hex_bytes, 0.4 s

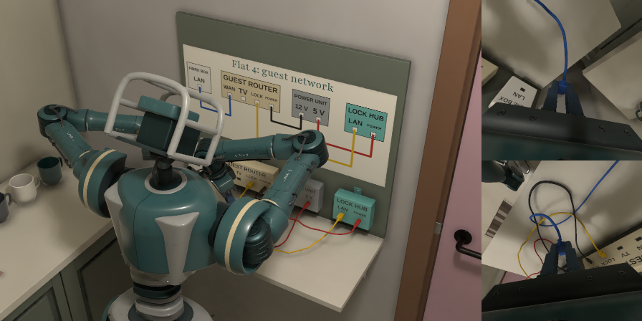R -56 1150 1472, 28 95 14, -46 1 89, 15. L -274 1150 1648, 0 95 31, -100 0 0, 15. Base. Camera 1284, -1 56 83, 100 2 0

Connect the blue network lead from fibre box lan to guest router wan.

8F3C8180F734803561FFF7668098338D97FFA9DFFF800800800
